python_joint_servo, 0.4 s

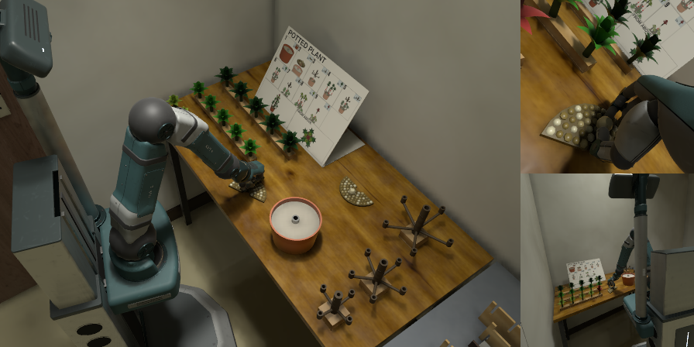R joints -28 16 138 -11 0, 433 214 761, 0 0 -100, 89 47 0, 7, tips 18 30 106, 19 61 108, 7 43 69. Torso joints 474. Base. Camera 180 -699 1976, 19 61 -77, 96 -30 0
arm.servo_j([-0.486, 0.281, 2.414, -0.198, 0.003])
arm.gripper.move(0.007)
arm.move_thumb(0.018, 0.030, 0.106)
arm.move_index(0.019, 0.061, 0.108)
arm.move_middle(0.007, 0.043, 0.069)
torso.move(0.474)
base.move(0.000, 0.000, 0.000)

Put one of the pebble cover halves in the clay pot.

arm.servo_j([-0.483, 0.207, 2.409, -0.118, 0.001])
arm.gripper.move(0.000)
arm.move_thumb(0.019, 0.040, 0.102)
arm.move_index(0.020, 0.050, 0.103)
arm.move_middle(0.007, 0.043, 0.064)
